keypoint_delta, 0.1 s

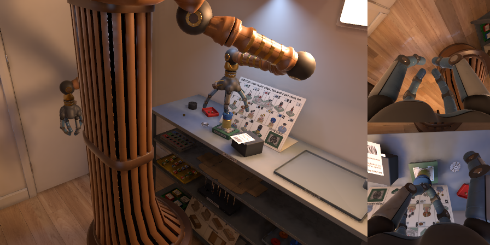R 265 634 1445, 0 100 0, 10 0 100, 0, tips 0 -10 180, 115 0 177, 1 4 177, -116 0 177. L -628 888 1548, 0 100 0, 63 0 77, 30, tips 0 25 179, 24 0 179, 0 -25 179, -25 0 179. Base. Camera 1589, 2 45 89, 100 -5 0

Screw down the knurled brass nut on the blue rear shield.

R499504499492501503509501497t500510495i501500500m499491495r500500500 L500500500504500503498500496t500500501i500500500m500500500r500500500 B500500500
